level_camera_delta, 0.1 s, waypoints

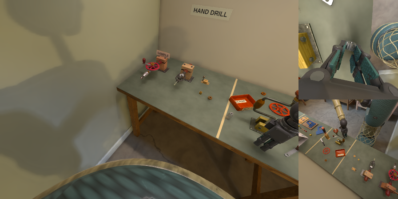R 528 566 250, 0 100 0, -83 0 -55, 22. Base. Camera 1389, 0 73 68, 100 0 0

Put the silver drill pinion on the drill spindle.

R433491551500465501480 B500500500
